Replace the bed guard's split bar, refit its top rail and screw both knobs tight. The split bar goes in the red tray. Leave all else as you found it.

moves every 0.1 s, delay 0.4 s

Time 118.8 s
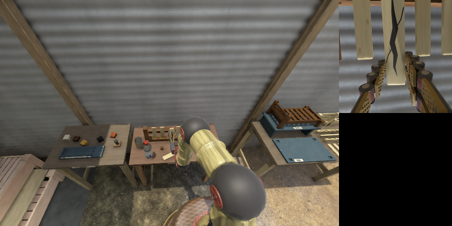C547 R504725399478526594403500477032e523603321

R558507499471508494500
R558509505473506494500
R553509509476504495500
R540508510483503496500
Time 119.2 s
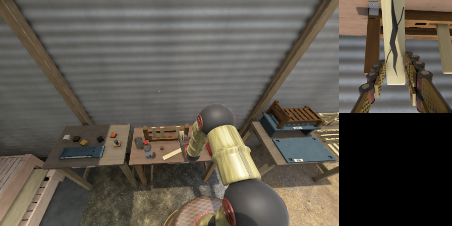C547 R524726394489562577401502485032e535582315

R528506509489501498500
R521504508492500499500
R521503509492500499500
R522505509492499499500
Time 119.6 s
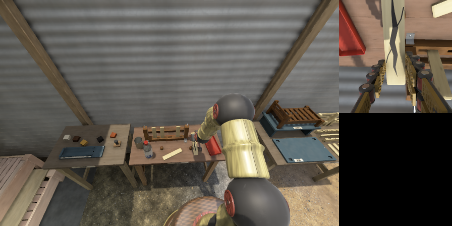C547 R547731395500587549401505491032e545575318

R522505510493499499500
R520505510494499500500
R518505510494498500500
R518505511494498500500
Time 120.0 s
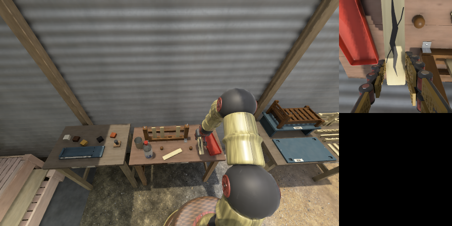C547 R556733399504593536401507491032e549576325

R521506513493498500500
R530510519489497500500
R538515524487497500500
R538520525487497501500
